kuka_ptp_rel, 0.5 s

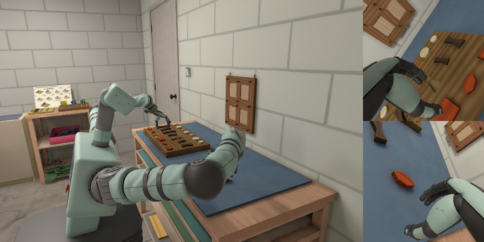R joints 113 82 -87 106 123 -59 15, 563 -194 110, 0 -2 -100, 67 74 -1, 49, tips 13 9 104, 18 70 106, 4 70 105. L joints 120 117 -96 104 128 -70 16, 494 457 144, 0 0 -100, -97 25 0, 50, tips 13 -8 104, 17 -71 106, 3 -71 105. Torso joints 140. Base. Camera 59 -887 568, 37 89 -27, 92 -40 -3

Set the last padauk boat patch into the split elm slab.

R: PTP_REL {A1 -2.78, A2 -18.15, A3 1.47, A4 -11.37, A5 1.70, A6 2.19, A7 -9.13}
R: GRIP(48.7)
L: PTP_REL {A1 0.14, A2 0.08, A3 0.21, A4 0.05, A5 0.09, A6 -0.31, A7 0.20}
L: GRIP(50.5)
